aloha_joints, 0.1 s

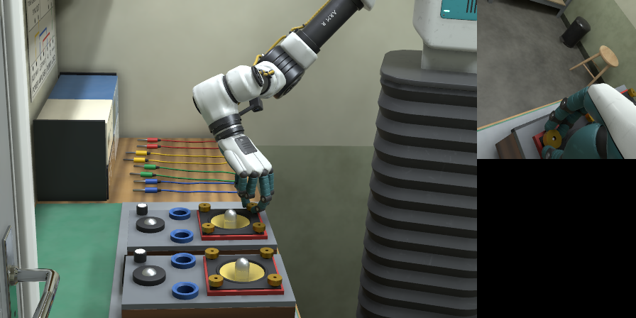R joints 11 39 91 70 -81 -56, 440 -367 130, 0 0 -100, 53 85 -1, 15, tips 14 31 124, 24 61 125, 6 62 124, -10 40 60, -21 40 55. Torso joints 452. Base. Camera 1743 -96 697, -92 -21 -34, -24 97 4
[0.195, 0.683, 1.589, 1.215, -1.421, -0.984, 0.15, 0.014, 0.031, 0.124, 0.024, 0.061, 0.125, 0.006, 0.062, 0.124, -0.010, 0.040, 0.060, -0.021, 0.040, 0.055, 0.452, 0.000, 0.000, 0.000]

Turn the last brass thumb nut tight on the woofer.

[0.031, 0.691, 1.772, 0.980, -1.175, -0.472, 0.00, 0.017, 0.047, 0.119, 0.022, 0.051, 0.122, 0.006, 0.055, 0.122, -0.010, 0.040, 0.058, -0.021, 0.041, 0.052, 0.452, 0.000, 0.000, 0.000]
